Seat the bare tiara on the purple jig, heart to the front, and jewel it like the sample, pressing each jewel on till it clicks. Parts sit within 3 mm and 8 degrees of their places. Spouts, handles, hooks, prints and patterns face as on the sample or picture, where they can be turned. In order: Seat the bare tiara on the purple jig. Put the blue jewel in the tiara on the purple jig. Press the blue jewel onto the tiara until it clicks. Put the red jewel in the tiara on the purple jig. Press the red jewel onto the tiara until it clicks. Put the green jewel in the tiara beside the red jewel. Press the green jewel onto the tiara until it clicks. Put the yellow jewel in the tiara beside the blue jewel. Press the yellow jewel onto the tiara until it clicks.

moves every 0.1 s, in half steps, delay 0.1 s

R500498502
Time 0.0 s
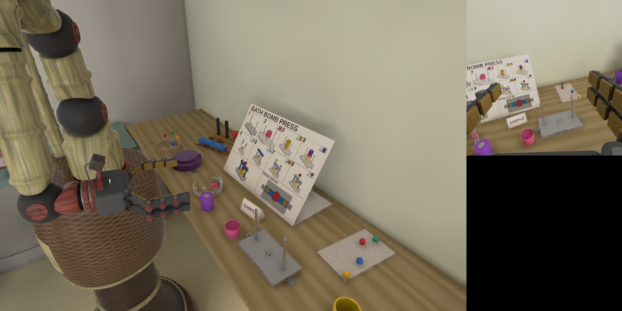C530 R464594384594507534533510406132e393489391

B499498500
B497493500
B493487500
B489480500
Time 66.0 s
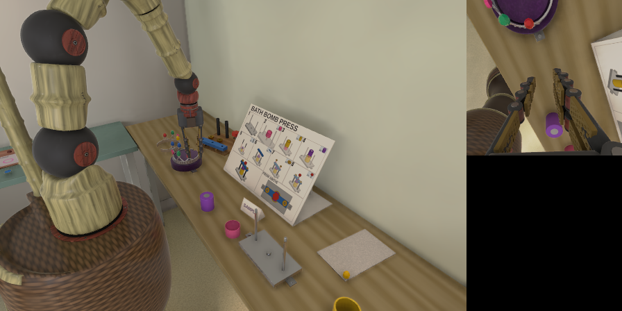C530 R456639492499600500598501520031e427484438

R580502409498498498500
R583500411
R581502413
R583502412
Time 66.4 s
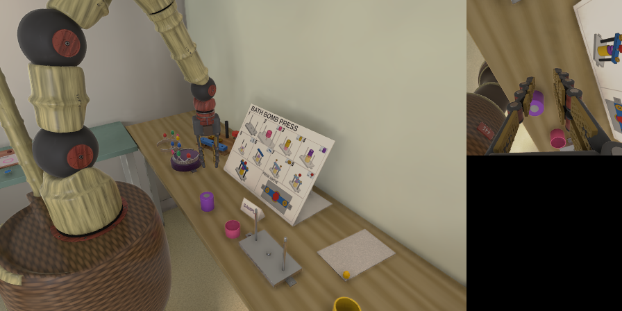C530 R470640476499600500598501521031e433483432

R583502412500498498500
R583502411
R583502411498498498500
R583502412
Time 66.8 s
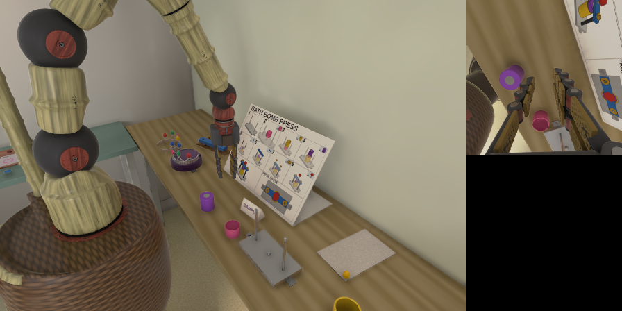C530 R488641457499600501598501522031e443483421

R583502412
R581500413
R581502411498498498500
R583500412
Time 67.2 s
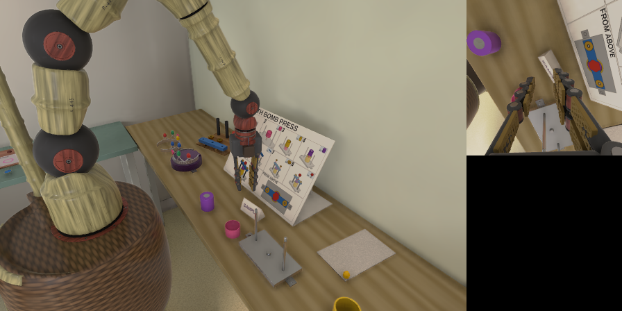C530 R502641442499600501598501522031e449485416

R583502412
R583502412
R581502413498498498500
R579502413
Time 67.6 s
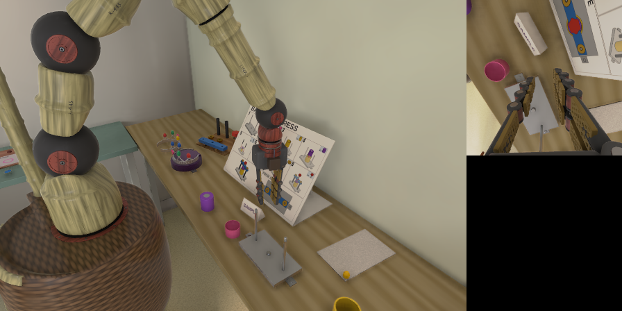C530 R519642425499600501597501523031e458488407

R581500413
R581500413
R581500413498498498500
R579502415
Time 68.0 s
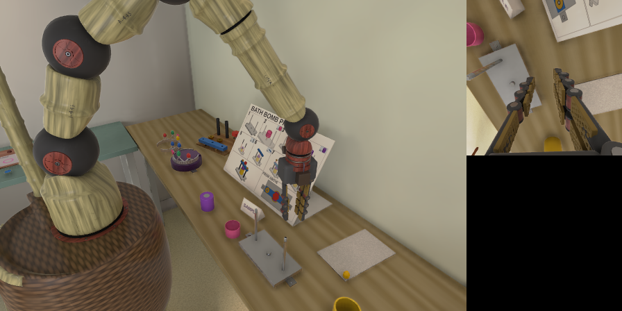C530 R537643405499600501597501524031e469493397

R579502415
R579500415
R581504415498498498500
R577512417
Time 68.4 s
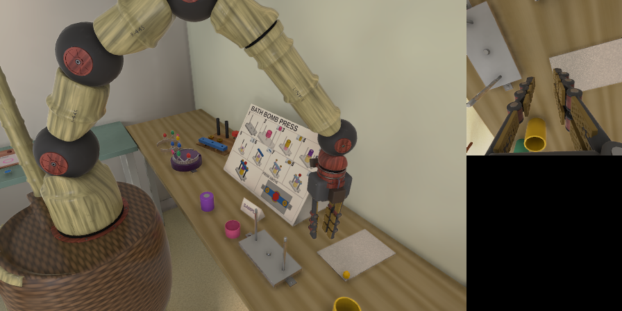C530 R551644390499600500597501524031e476498390

R566532428
R551548443
R527554468
R511542487500498496500
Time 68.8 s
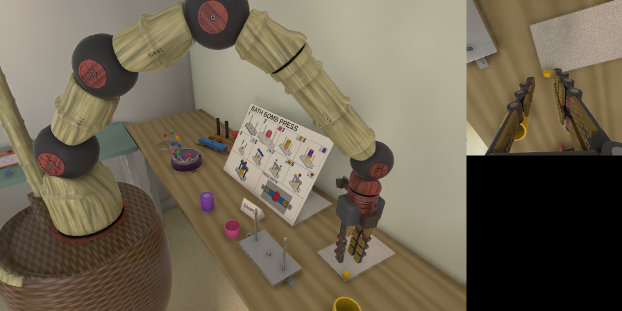C530 R564652377498600500597501525031e486509383

R500522498
hold
hold
hold
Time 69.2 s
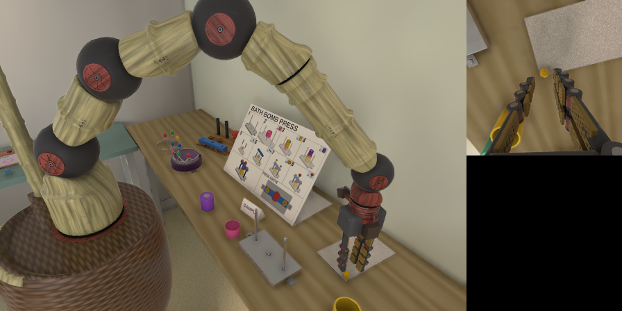C530 R565656376500600500597500526031e489513381

hold
hold
R496496502
R494496505
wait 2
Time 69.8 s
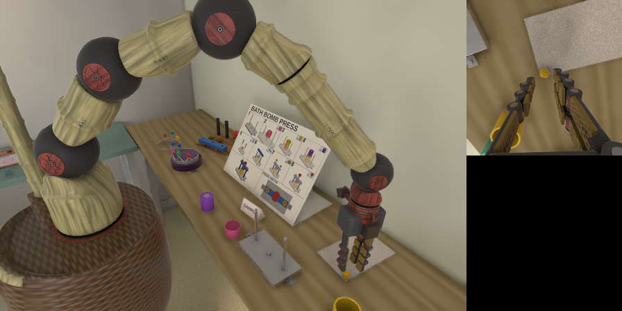C530 R565656376500600500597500526031e489513382

hold
R498518500
R498536502
R496546502
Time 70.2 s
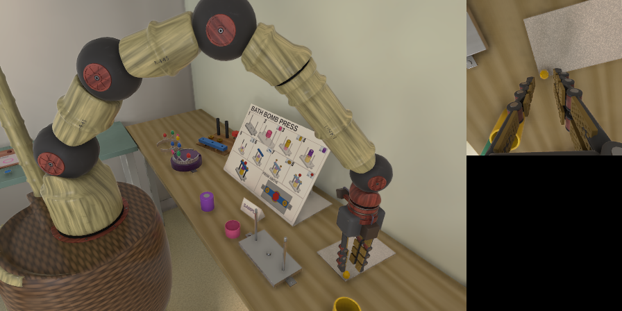C530 R564660376500600500597500526031e490516382

R498534500500498500469
R496520500
R496506500
R496500500
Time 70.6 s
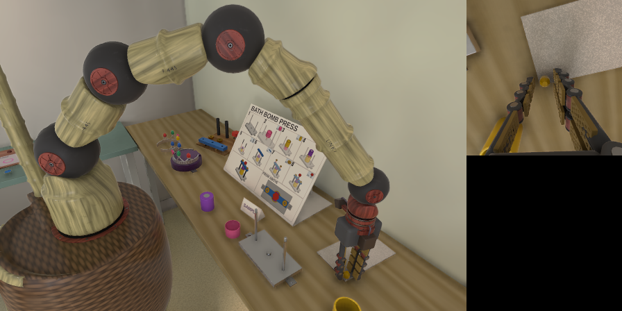C530 R564666377499600500596501527031e492519382

hold
hold
hold
hold
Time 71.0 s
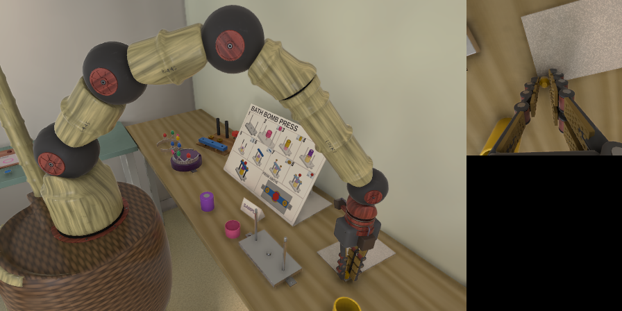C530 R564666377500600500596500527016e492519382

R498496500
hold
hold
R498466500
R498432500
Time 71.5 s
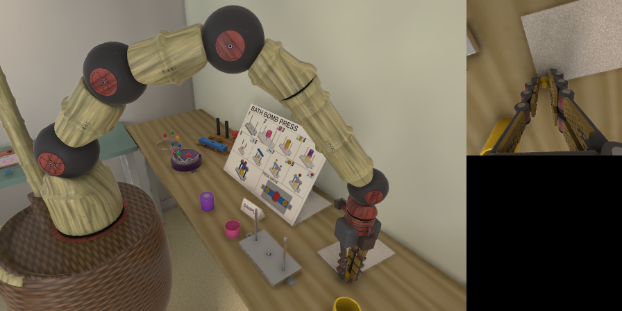C530 R564666377500600500596500527016e492519382

R496396502500496498500
R487390507500492500500
R470400529500492500500
R449424555500492502500
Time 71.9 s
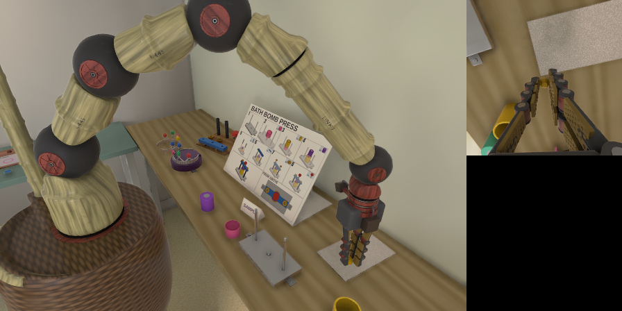C530 R564650377501600500596499529016e485508382

R430452576500490502500
R423474585500490502500
R419490587500492502500
R419496587500492502500
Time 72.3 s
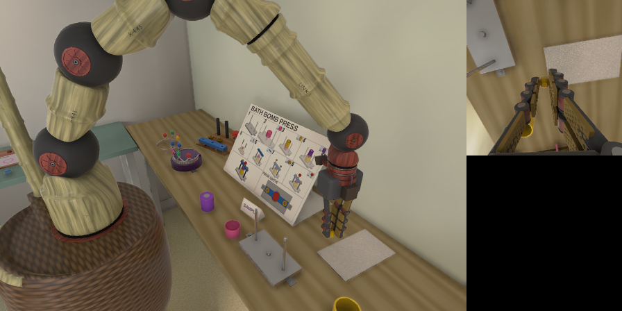C530 R552639390501600500594500535016e475497389

R417498586502492502500
R419496585502492502500
R419496587502492502500
R419496589502490502500
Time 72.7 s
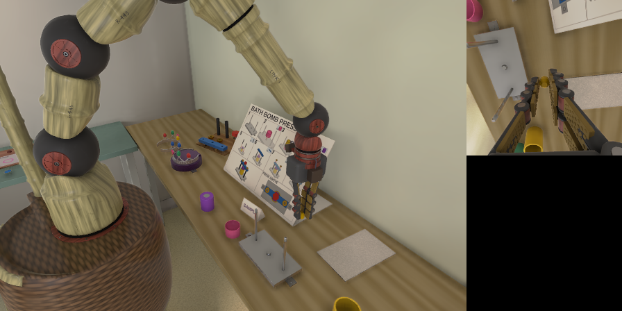C530 R534639410500600499591500541016e464490400

R417498589502490500500
R419496587502492500500
R419496587500492502500
R419496587502492502500
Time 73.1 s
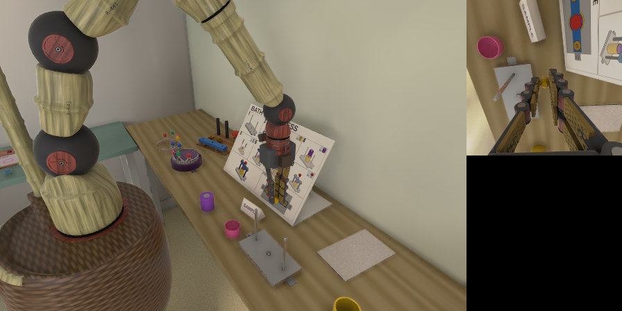C530 R520638425501600500589500546016e457487406

R417498588502492502500
R419498587502492502500
R419496587502490502500
R419496587502490502500
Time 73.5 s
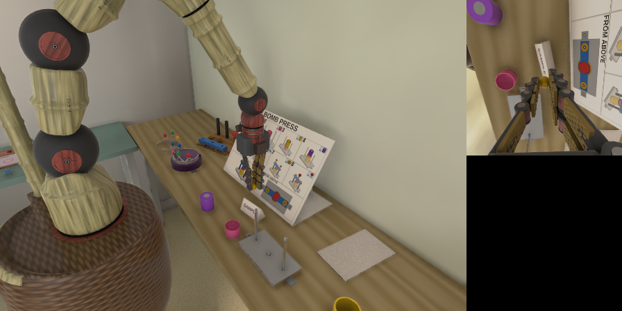C530 R504638443500600499586500551016e449484414

R419496587502492502500
R419498587502492502500
R419496587502492502500
R419496587502490502500
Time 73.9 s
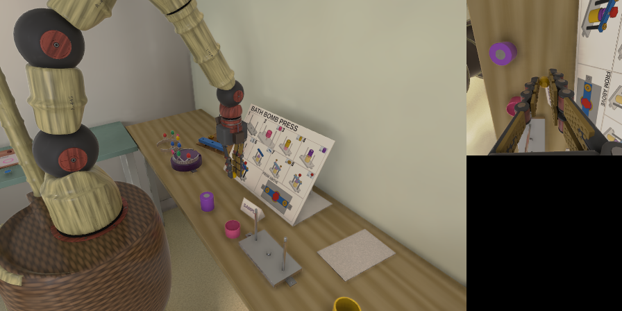C530 R488638460500600499583501556016e441483422

R421496587502492502500
R421498587502492502500
R421496587502492502500
R421496587502490502500
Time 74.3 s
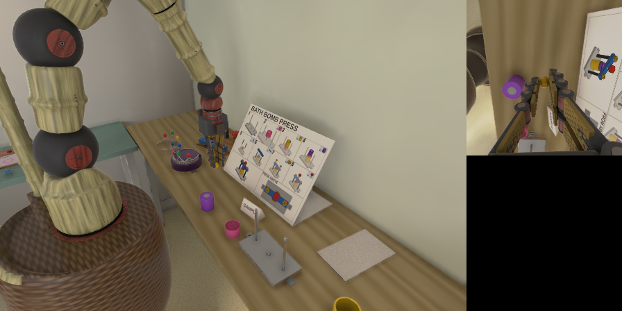C530 R473638478500600499579501561015e433483430

R421496587502490502500
R421498585502492502500
R421496587502492502500
R421496587502492502500
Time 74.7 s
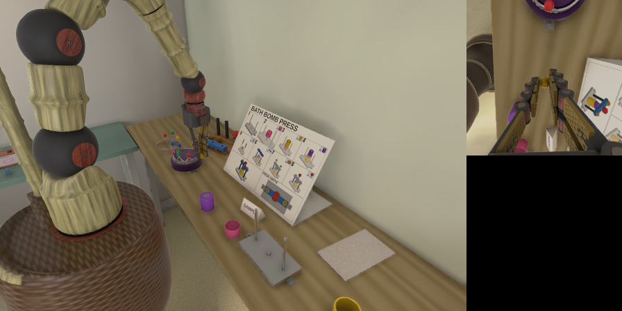C530 R457638495500600499575501566015e426485439

R421494587502492502500
R421496587502492502500
R421496587502492502500
R421496587502492502500
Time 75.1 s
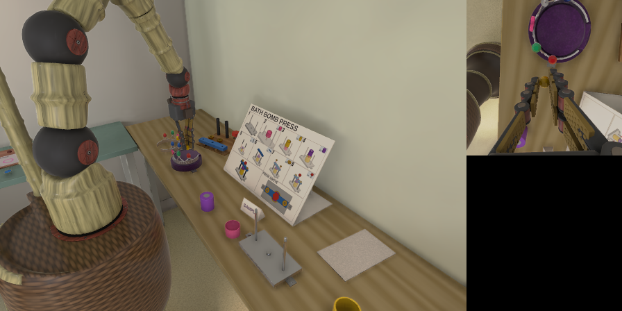C530 R441638513500600499572501570015e419488448

R423496585502492502500
R428500577502492502500
R449510555502494502500
R469516533
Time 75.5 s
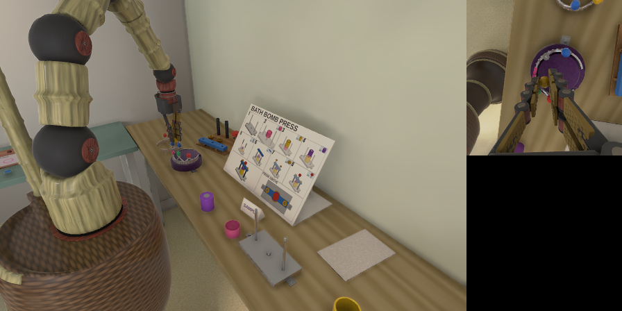C530 R424638531500600499567501574015e411494459

R489514513
hold
hold
R500496496
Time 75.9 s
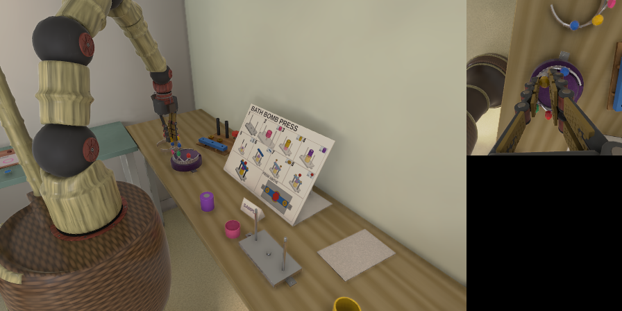C530 R422641534499600500567501575015e411496461

hold
hold
hold
R502496496
